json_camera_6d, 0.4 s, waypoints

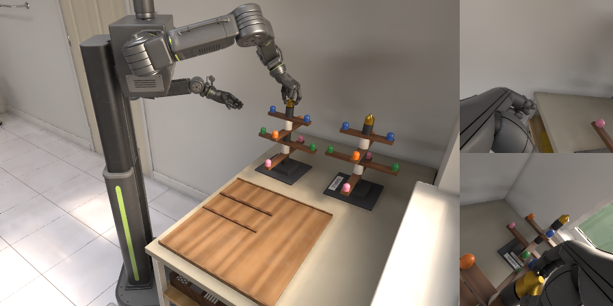R 232 -196 1243, 0 88 48, 88 23 -42, 22, tips 13 22 104, 20 58 106, 5 56 105, -8 35 47, -18 35 43. L 25 -218 1501, 65 72 -25, -59 26 -77, 81, tips 13 10 103, 18 -89 104, 3 -90 105, -11 -90 102, -24 -88 86. Base. Camera 742, -1 -87 -49
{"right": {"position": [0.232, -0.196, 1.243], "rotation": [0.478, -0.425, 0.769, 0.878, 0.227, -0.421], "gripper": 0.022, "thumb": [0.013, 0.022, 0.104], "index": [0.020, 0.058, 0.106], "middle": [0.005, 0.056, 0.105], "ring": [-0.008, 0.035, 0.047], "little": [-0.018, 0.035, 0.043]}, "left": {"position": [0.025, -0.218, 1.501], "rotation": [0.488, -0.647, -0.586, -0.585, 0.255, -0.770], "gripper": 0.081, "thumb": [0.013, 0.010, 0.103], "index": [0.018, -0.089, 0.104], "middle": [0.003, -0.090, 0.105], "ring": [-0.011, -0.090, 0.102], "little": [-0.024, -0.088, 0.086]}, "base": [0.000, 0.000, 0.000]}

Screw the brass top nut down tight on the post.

{"right": {"position": [0.232, -0.198, 1.242], "rotation": [0.085, -0.486, 0.870, 0.996, 0.039, -0.076], "gripper": 0.025, "thumb": [0.013, 0.021, 0.104], "index": [0.020, 0.060, 0.106], "middle": [0.005, 0.059, 0.105], "ring": [-0.008, 0.034, 0.047], "little": [-0.018, 0.034, 0.044]}, "left": {"position": [0.025, -0.219, 1.501], "rotation": [0.488, -0.647, -0.586, -0.585, 0.255, -0.770], "gripper": 0.081, "thumb": [0.013, 0.010, 0.103], "index": [0.018, -0.089, 0.104], "middle": [0.003, -0.090, 0.105], "ring": [-0.011, -0.090, 0.102], "little": [-0.024, -0.088, 0.086]}, "base": [0.000, 0.000, 0.000]}
